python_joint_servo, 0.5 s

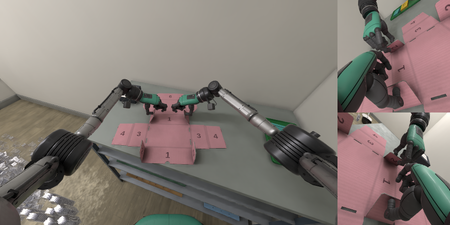R joints 60 22 -54 54 99 -65 -71, 591 -63 53, 3 22 -98, 15 96 22, 26, tips 16 19 106, 16 77 108, 6 44 75, -10 40 66, -21 39 59. L joints 56 13 -31 48 79 -77 -76, 596 64 53, 2 -22 -97, -10 97 -23, 27, tips 16 -18 106, 16 -77 107, 6 -44 74, -10 -40 66, -21 -39 60. Torso joints 294. Base. Head 0 40. Camera 117 1 533, 71 0 -70, 1 -100 0
right.servo_j([1.056, 0.392, -0.944, 0.938, 1.734, -1.132, -1.238])
right.gripper.move(0.026)
right.move_thumb(0.016, 0.019, 0.106)
right.move_index(0.016, 0.077, 0.108)
right.move_middle(0.006, 0.044, 0.075)
right.move_ring(-0.010, 0.040, 0.066)
right.move_little(-0.021, 0.039, 0.059)
left.servo_j([0.969, 0.218, -0.541, 0.831, 1.385, -1.338, -1.329])
left.gripper.move(0.027)
left.move_thumb(0.016, -0.018, 0.106)
left.move_index(0.016, -0.077, 0.107)
left.move_middle(0.006, -0.044, 0.074)
left.move_ring(-0.010, -0.040, 0.066)
left.move_little(-0.021, -0.039, 0.060)
torso.move(0.294)
base.move(0.000, 0.000, 0.000)
head.move(0.006, 0.704)

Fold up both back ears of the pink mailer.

right.servo_j([0.862, 0.321, -0.727, 0.834, 1.945, -1.026, -1.543])
right.gripper.move(0.030)
right.move_thumb(0.016, 0.015, 0.107)
right.move_index(0.016, 0.077, 0.107)
left.servo_j([0.842, 0.153, -0.348, 0.709, 1.584, -1.227, -1.587])
left.gripper.move(0.030)
left.move_thumb(0.015, -0.015, 0.107)
left.move_ring(-0.010, -0.040, 0.067)
left.move_little(-0.022, -0.039, 0.059)
head.move(0.009, 0.704)
